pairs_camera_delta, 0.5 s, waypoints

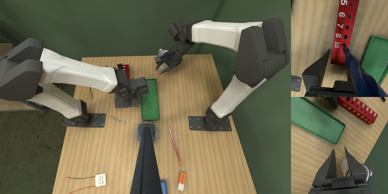R 68 -131 662, -42 40 82, -65 -76 5, 30. L -95 -32 685, -5 18 98, 100 -6 6, 56. Camera 623, 0 -42 -91

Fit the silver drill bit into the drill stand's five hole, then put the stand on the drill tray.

R: position x=+0 y=+0 z=+0 rotation rx=+0.0 ry=-0.1 rz=+0.1 | L: position x=-1 y=+1 z=+1 grip=-30
